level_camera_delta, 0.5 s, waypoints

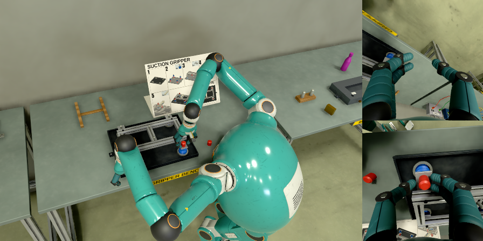R 84 1163 976, -8 100 5, -93 -6 -36, 28, tips 0 -22 145, 12 24 146, -12 22 146. L -167 1044 684, -11 99 8, -57 0 -82, 38, tips 0 28 145, 12 -27 147, -12 -27 147. Base. Camera 1242, 4 72 70, 100 -6 0

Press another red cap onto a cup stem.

R506457509500500500503t500497500i500500501m500502500 Lt500500500i500500500m500500500 B500500500
